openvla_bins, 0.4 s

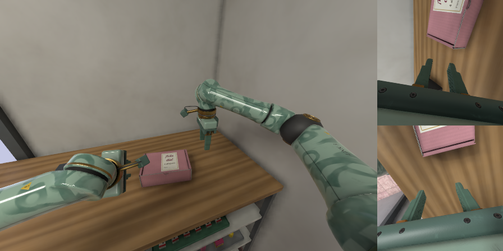R 67 70 535, 0 88 47, -18 -46 87, 60. L -210 148 427, -12 26 96, 10 96 -25, 31. Base. Camera 483, 0 -90 -44

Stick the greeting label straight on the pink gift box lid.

done
